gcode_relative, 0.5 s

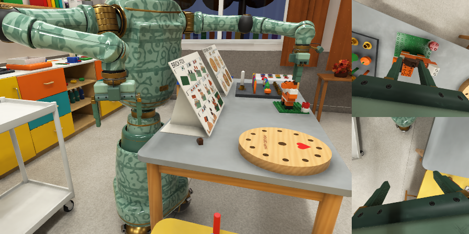R 334 -388 852, -1 0 -100, 68 74 0, 110. L 610 432 883, -1 0 -100, 50 -87 0, 41. Base. Camera 895 -775 1110, -61 71 -35, 76 65 -1

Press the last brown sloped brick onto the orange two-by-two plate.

T2 G91 G1 X-28.3 Y-83.0 Z19.1 A-0.9 B1.6 C-11.6 S40.9
